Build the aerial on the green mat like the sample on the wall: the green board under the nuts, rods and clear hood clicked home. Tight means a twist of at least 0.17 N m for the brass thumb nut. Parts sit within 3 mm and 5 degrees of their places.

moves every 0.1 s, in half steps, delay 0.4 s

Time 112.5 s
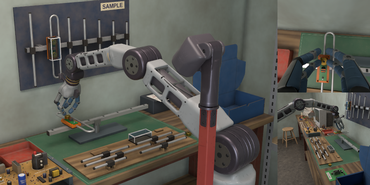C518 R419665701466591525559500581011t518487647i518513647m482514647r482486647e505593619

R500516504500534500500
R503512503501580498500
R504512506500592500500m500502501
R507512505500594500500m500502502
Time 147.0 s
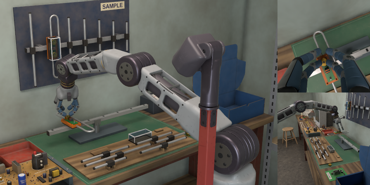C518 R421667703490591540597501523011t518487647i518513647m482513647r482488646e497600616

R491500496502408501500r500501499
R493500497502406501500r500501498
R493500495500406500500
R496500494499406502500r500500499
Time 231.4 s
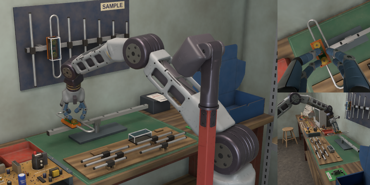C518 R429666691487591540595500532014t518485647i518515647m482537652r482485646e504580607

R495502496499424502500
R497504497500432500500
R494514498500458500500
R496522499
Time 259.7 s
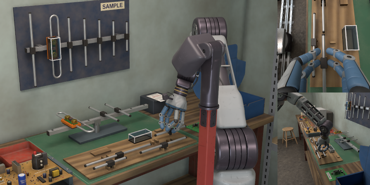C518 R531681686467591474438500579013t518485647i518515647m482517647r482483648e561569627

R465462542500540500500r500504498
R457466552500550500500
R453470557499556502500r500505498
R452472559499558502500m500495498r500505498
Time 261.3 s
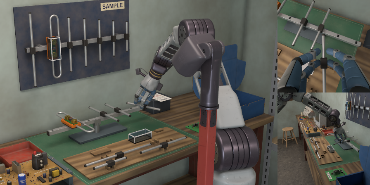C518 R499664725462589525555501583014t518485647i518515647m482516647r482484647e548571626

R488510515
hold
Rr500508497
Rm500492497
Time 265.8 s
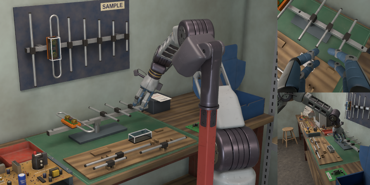C518 R502666715459590512526500596023t518480647i518519646m482519647r482480647e549570626

R543530399498442499500
R542534402499442497500
R540538408500448500500
R533538419498454499500
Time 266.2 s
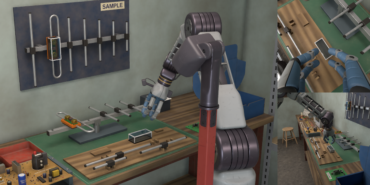C518 R512671691458590493481499598024t518480647i518520647m482520647r482480646e555562619

R525538441498466499500
R514534463498478499500
R508522484500490500500
R502508494
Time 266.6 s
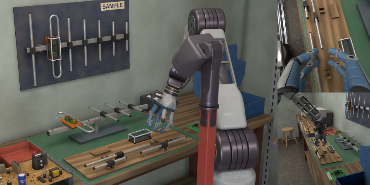C518 R519677674462590480451499587024t518480647i518520647m482520647r482480646e557560617

hold
hold
hold
R505514504
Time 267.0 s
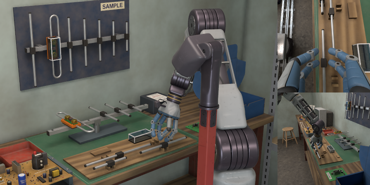C518 R522683667466590474439500579024t518480647i518520647m482520647r482480646e557560617

R509530505
R507538505
R502532501
R500520500
hold
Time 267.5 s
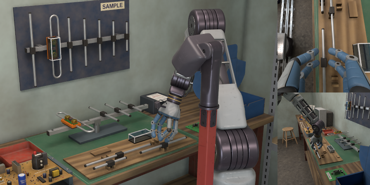C518 R522684668466591475439500579024t518480647i518520647m482520647r482480646e557561618

hold
Rt500502500i500498500m500498500r500501500
Rt500505500i500495500m500495500r500504500
Rm500495500
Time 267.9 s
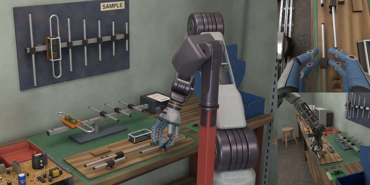C518 R523690668466591474439500579024t518480647i518520647m482520647r482480646e557564621

Rt500502500i500498500m500498500r500501500
R500496500t500505498i500493497m500492497r500507498
R500482500t500501500i500499500m500498500r500503500
R500464500m500498500r500503500
R500456500t500498501r500503500
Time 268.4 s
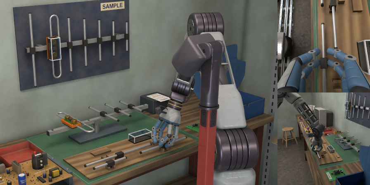C518 R523690668466591475439500580015t518485647i518516647m482517647r482482647e557564621

R500460500r500504499
R500476500m500497499
Rm500496499r500504499
hold
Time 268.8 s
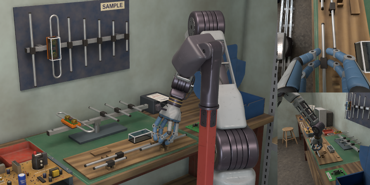C518 R523685668466591475439500580012t518486647i518514646m482517647r482483647e557562619

Rr500504499
Rm500495498r500505499
R492492505501506498500
R474480512501516498500
R451468522501530498500m500495498
R431468534501544498500r500506498
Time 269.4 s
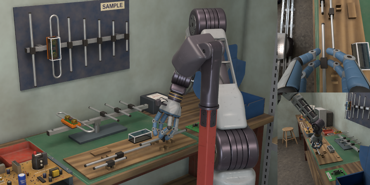C518 R523681668466591475439500580013t518485647i518514646m482517647r482484647e557560617

R416470541501552498500
R411474543501556498500m500494498
R411476543501558498500
R411478543503558499500r500507497
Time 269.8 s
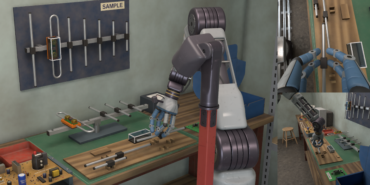C518 R516677671464591480451500587013t518485647i518515646m482516647r482484647e555558614

R410482540503558499500
R409482542501558498500m500493498
R411484543501558498500
R411486543501556498500
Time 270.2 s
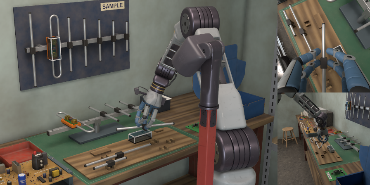C518 R501672679461592493484501599013t518485647i518515646m482516647r482484647e549558612

R409488542501556498500r500507498
R408488544501558498500m500492498
R411488541501558498500
R417492539498554499500
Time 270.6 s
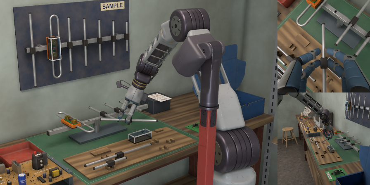C518 R480668689463592511528500596013t518485647i518515646m482516647r482484647e538561611

R429498535498546499500r500508497
R444504528500536500500m500492497
R466504515502522501500
R486502508502510501500m500491497
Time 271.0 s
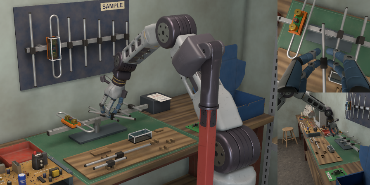C518 R463666698471593524562499578014t518485647i518515646m482516647r482484647e527568613

R497500501r500509497
hold
hold
hold
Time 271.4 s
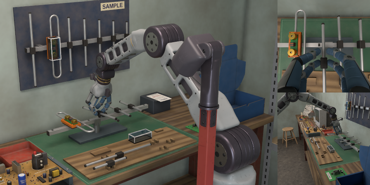C518 R453666703477593529578500563014t518485647i518515646m482516647r482484647e521574615

R480504514498500499500m500491496
R457508528
R443516536r500510497
R448514534m500491497
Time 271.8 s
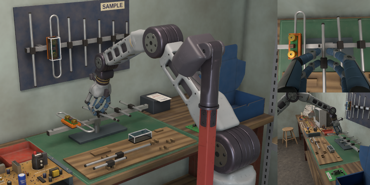C518 R453666703477593529578499563014t518485647i518515646m482516647r482484647e521574615

R463520524
R480524514m500490497r500510496
R494526504
R497526501
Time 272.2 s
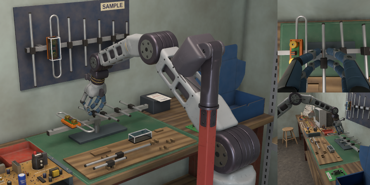C518 R445668708478593528578500563014t518485647i518515646m482516646r482484647e514585621

R500518500
hold
Rm500489496
Rr500510496
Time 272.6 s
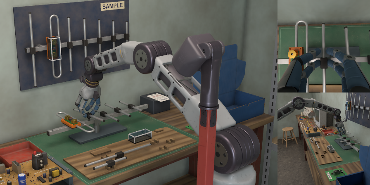C518 R441672711478593528578500563014t518485647i518515646m482516647r482485647e512589622

hold
Rt500497500i500504500m500492496r500507497
Rt500493500i500507500m500497497r500503497
Rt500490500i500510500m500502497r500498498
Ri500508500m500504498r500496498
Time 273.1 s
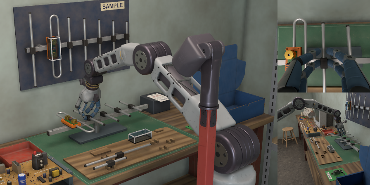C518 R441674711477593528578500563014t518485647i518515646m482516647r482484647e512590623

Rm500505499r500494499
Rm500506501r500493501
Ri500501500m500506502r500494502
Rm500505502
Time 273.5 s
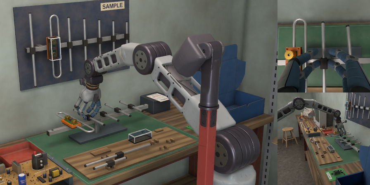C518 R441674711477593528578500563030t518477647i518522647m482517645r482483645e512590623

Rr500498501
hold
hold
R501478498t500504500i500497500m500497500r500503500
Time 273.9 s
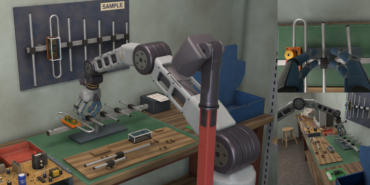C518 R441674711477593528578500563035t518474647i518526647m482525646r482475646e512590623

R502456494498498499500t500505500i500495500m500496500r500504500
R509446471500486500500m500496500r500504500
R519458445499470502500t500503499i500497499
R530470415501456503500t500508497i500490497m500490497r500510497
R536488400501448503500t500499500i500499500m500499500r500501500
R538500390501442503500t500498501m500501501
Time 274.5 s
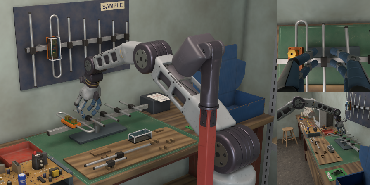C518 R441670711477593528578500563030t518478647i518523647m482524646r482477646e513588622

R538506390499442502500
R537512392499442502500i500502501
R537514392499442502500
R537518392499440502500
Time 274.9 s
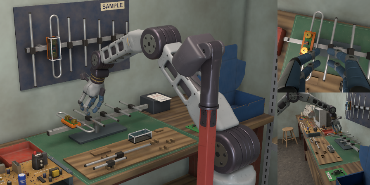C518 R447664693468593520554500584020t518482646i518517645m482518645r482482645e522568611

R537522392499440502500
R536526394499442502500
R536526396499442504500
R534530395497442503500
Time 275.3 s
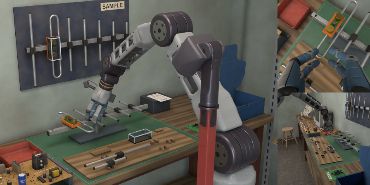C518 R453666673462592509522500598024t518480647i518520647m482520647r482480646e528560604

R533534397497444501500
R530536404497448501500
R528536416499454502500
R521538440497466501500
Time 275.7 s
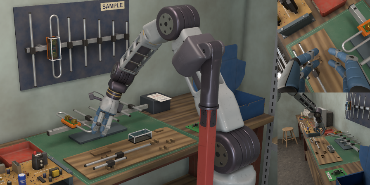C518 R460671651460591493481499598025t518480647i518520647m482520647r482480646e532555598

R513536460498478499500
R507524481498490499500
hold
hold
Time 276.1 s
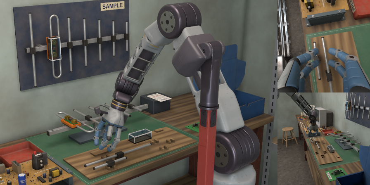C518 R467679629465591477445499584025t518480647i518520647m482520647r482480646e531553595

hold
hold
R504514501
R507530503502498501500
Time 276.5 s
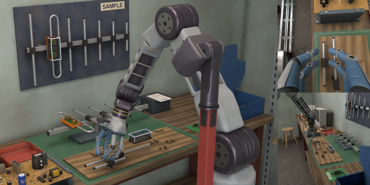C518 R469683626466591474440500580025t518480647i518520647m482520647r482480646e530554596

R506538502
R502532501
R500520500
hold
hold
